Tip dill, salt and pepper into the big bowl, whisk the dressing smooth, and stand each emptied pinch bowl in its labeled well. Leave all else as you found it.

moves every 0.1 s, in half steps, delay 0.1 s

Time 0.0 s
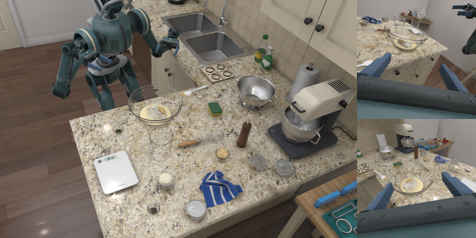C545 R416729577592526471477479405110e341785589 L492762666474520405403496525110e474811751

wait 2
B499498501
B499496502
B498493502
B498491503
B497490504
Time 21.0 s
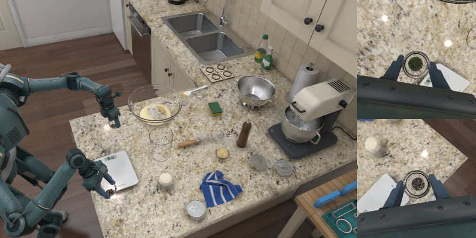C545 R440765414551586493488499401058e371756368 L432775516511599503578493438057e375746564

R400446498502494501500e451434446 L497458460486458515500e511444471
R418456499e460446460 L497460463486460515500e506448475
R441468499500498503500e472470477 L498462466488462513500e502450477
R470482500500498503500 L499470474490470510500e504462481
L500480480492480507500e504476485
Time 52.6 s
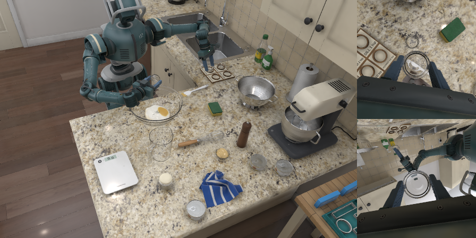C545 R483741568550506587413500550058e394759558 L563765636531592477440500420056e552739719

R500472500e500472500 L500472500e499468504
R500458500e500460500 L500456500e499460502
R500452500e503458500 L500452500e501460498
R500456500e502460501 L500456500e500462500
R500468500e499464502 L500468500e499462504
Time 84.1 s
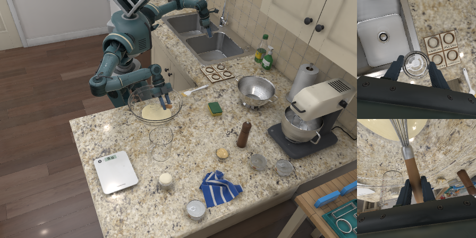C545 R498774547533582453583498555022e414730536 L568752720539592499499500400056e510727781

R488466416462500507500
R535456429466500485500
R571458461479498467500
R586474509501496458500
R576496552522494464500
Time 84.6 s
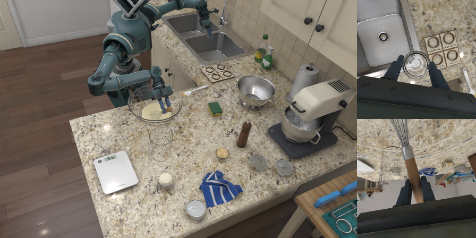C545 R505766533542565437583499555022e413730536 L568752720539592500499500400056e510727781

R531524583538496486500
R479546592543496509500
R429548559528498533500
R400534510505498546500
R413504453480500540500
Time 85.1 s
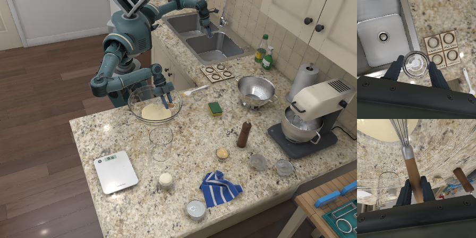C545 R497774549533583456583497556022e413730537 L568752720539592499499500400056e510727781

R450476410460500523500
R509454404455500497500
R561448428463498473500
R590462480488496459500
R592484531512494457500
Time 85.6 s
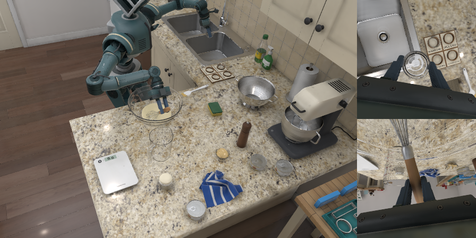C545 R503765531539565435583505555022e412730537 L568752720539592500499500400056e510727781

R551516568531496475500e526510495
R502542584540496500500e510498497
R456542562530498520500
R434530525512500531500
R443508483492500527500
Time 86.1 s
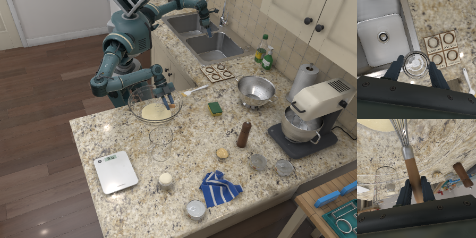C545 R503772546540578452583491555022e415731536 L568752720539592499499500400056e510727781

R465490459482500517500
R485490466487502508500
R497494488
R500498500497500500500
hold
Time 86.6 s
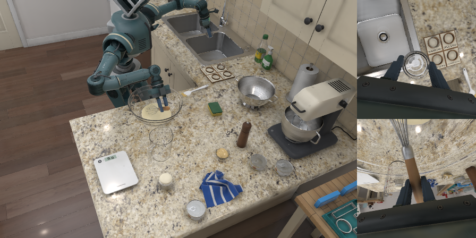C545 R497771540532577445583505555022e412729537 L568752720539592500499500400056e510727781

hold
hold
hold
hold
hold
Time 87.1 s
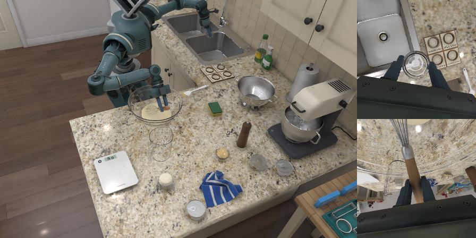C545 R497771540532577445583505555022e412729537 L568752720539592500499500400056e510727781

R500472500 L499522492500506500500
R501440498503502500500 L499548482500512500500
R510416493507508498500 L501576471500518500500
R519408482511518496500 L502594464498524499500
R517422468516532492500 L501602461498526499500
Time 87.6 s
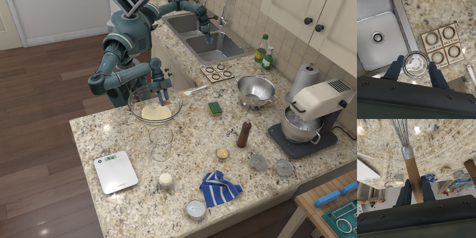C545 R499755538529579446587502550022e416728536 L568767715539592495486500401056e510731781

R512446457522542491500 L500598463500524500500
R513460452526548489500 L497578470500520500500
R520468453527550488500 L498554479498514499500
R527476458527550488500 L500526490
R531484461526550489500e552488501 L500508497500502500500
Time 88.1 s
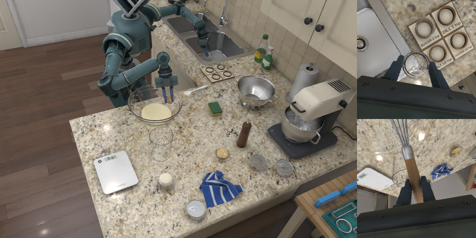C545 R503745527517588455599487512022e426728536 L568785708538592489471500404056e511736780

R536492462526550489500e546480505 Le500502500
R537498463527550488500e544478508
R539510467527550488500e544488508
R540520470526550489500e544496511
R539534474526550489500
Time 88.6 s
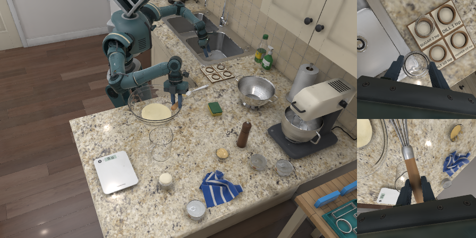C545 R514746517508596475588482457022e442724538 L568786708538592489471500404056e511737780

R540544480527550488500
R538558486527550488500
R533574492526550489500 L500500500
R530590500524550488500
R528602506524546488500
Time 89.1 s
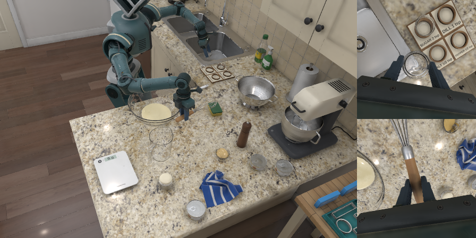C545 R523760514510599493560489421022e449728540 L568786708538592488471500404056e511737780

R523610510523540490500
R520612510519534492500
R517614500511522496500
R516610492504508498500
R512592491501502498500
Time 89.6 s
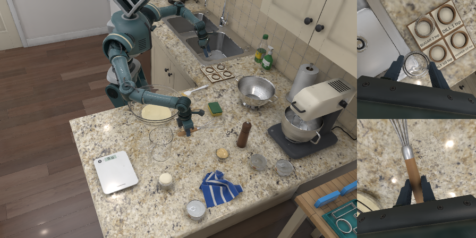C545 R529794515516599506533500406022e451742542 L568786708538592489471500404056e511737780

R506570495
R501548498498502499500
R500536500
R500526500
R500520500
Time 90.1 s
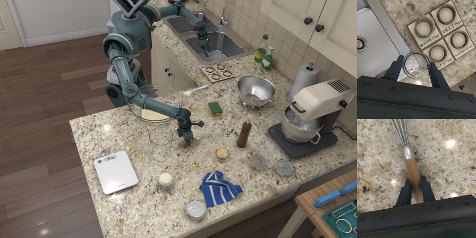C545 R530807514517598505532500405022e452746544 L568786708538592488471500404056e511737780

R500512500
R500508500500500500524
hold
R503502500501500498500
R500500503
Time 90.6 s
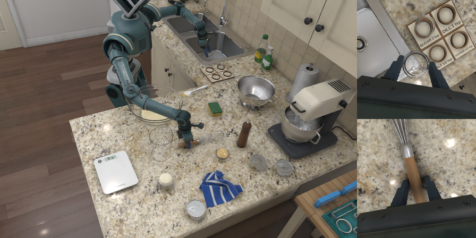C545 R530809514517599505532499405041e453747544 L568786708538592489471500404056e511737780

hold
hold
hold
hold
R500470500 L506512479e516500485
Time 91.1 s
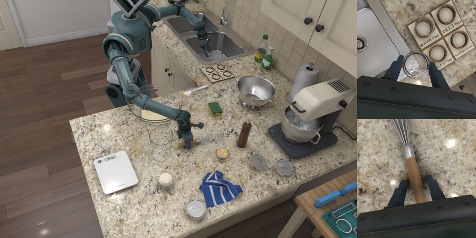C545 R530809514517598505532500405046e453748544 L568786708538592488471500404056e511737780

R499438502 L509524457
R492406507 L513532440
R484392515500500500540 L515536434
R481402516500500500540 L515536436
R483432512502500501540 L511536446
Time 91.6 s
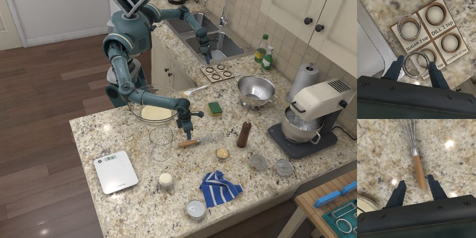C545 R527786517517598505532499405059e447740540 L572794693537592489471500404056e521742768

R491466508 L507532463
L506526479
L502520491
L500514497
L500508500
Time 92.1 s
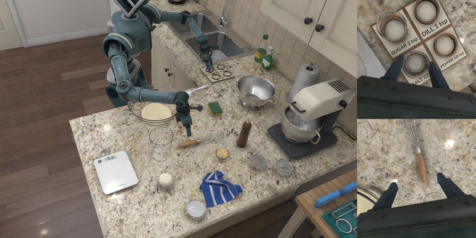C545 R526782518517598506532500405090e446738540 L573800687538592489471500404056e523746763

L500506500500500500514
hold
hold
hold
R500498500
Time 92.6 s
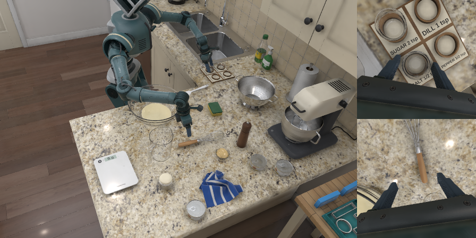C545 R526782518517598506532500405090e447738540 L573801687538592489471500404070e523746763

hold
hold
hold
L500472500
L500448493500502500500
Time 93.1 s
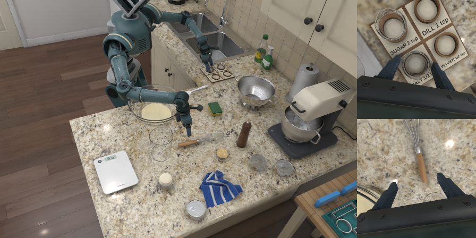C545 R526781518517598506532500405090e447738540 L573801687537592489471500404070e523746763

L504442458498508499500
L508452416498516496512
L510470390498518496500
L512484380498516496500e539498407
L512492377498516496500
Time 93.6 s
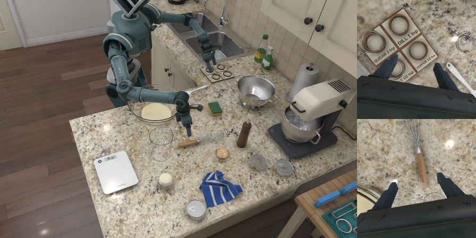C545 R526781518517598506532500405090e447738540 L575789666538591483459499409082e531744747

L510494376499516494500
L510494380498514496500
L510494386498514496500
L508494409498512496500
L505494436498508496500
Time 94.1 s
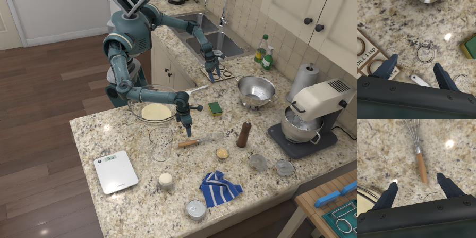C545 R526782518517598506532500405090e447738540 L577787637538590477448500414082e536744724

L504496468
hold
hold
hold
L506524499500500500494
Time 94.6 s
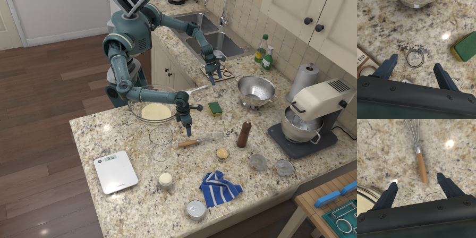C545 R526781518517598506532500405090e447738540 L578786631539589476446500416082e536743717

L511548496
L512560494
L509556494
L506544495
L505530496
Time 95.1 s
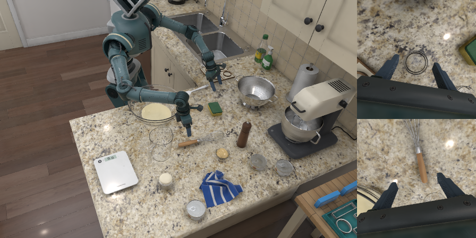C545 R526782518517598506532500405090e447738540 L580799630539589476446500416076e534748715

L504520498
L503512500498500499460
L503506500500500500460
L500504500500500500460
L498500499500500500460
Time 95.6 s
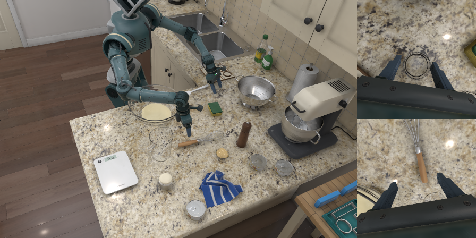C545 R526781518517598506532500405090e447738540 L581803630539589476446500416063e533750714

L500500500500500500460
L500500500500500500490
L500500500500500500490
L500500500500500500490
hold
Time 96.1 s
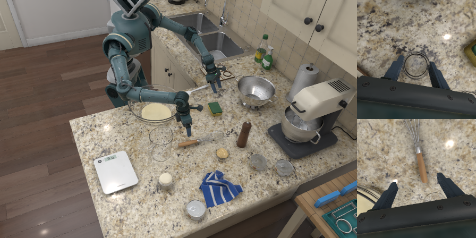C545 R526782518517598506532500405090e447738540 L581803629539589475446500416056e533750713

hold
L500476500
L501452506
L509438532500492500500
L516442562500482500500
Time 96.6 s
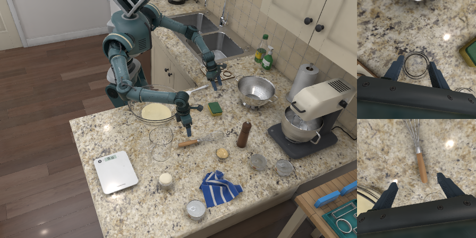C545 R526782518517598506532500405090e447738540 L581796630539589476447500415056e534748714

L525456591500478500500
R500500500 L527474605499478502500
L528484606499478502500
L526486599502480501500
L521486578503484500500
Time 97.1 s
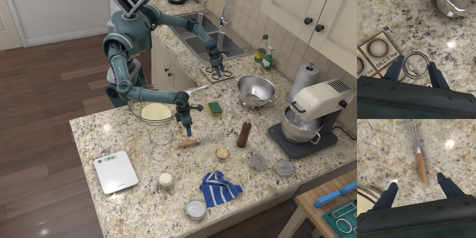C545 R526782518517598506532500405090e447738540 L588787658543589484466500406056e534743736

L514488555500490500500
L507494528500494500500
hold
hold
hold
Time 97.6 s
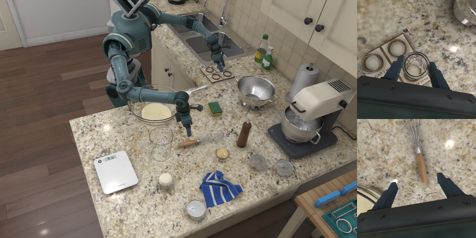C545 R526782518517598506532500405090e447738540 L590785666544589487471500404056e534743741

hold
L513512512
L528524526
L541534538
L548536543
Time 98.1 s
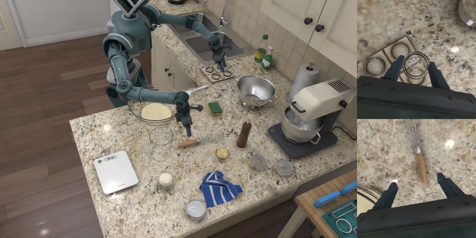C545 R526782518517598506532500405090e447738540 L594789669544589487471500404056e533743742

L543536539
L532534531
L520530520
L512524511
L505518504
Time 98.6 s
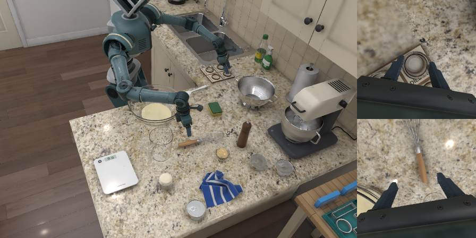C545 R526782518517598506532500405090e447738540 L603798678544589487471500404056e532747743

L500512500
L500508500
L500504500500500500514
hold
hold
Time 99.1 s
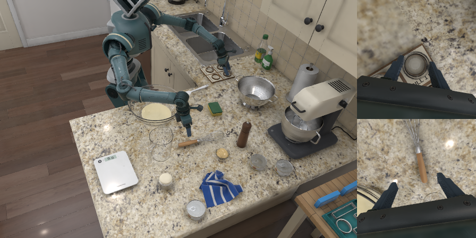C545 R526782518517598506532500405090e447738540 L604800678544589487471500404060e532748743

hold
hold
hold
L500472500
L495446494500502500500
